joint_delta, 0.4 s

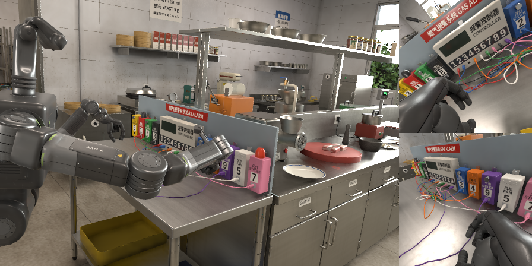R joints 79 19 -69 56 115 -64 -6, 576 18 134, -48 47 -74, 71 71 0, 14, tips 17 27 106, 17 67 108, 6 43 74, -10 40 66, -22 39 59. L joints -5 40 55 120 47 -91 8, 334 566 130, 18 0 -98, -88 -44 -16, 24, tips 15 -27 124, 24 -66 125, 6 -66 125, -10 -40 66, -21 -39 59. Torso joints 250. Base. Camera 219 -1045 526, 32 92 -21, 95 -32 6

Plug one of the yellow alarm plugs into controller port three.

R501500500501500500501499t500500500i500500500m500500500r500500499l500500500 L378548492498662560534499t500500500i500500500r500500500l500500500 B500500500
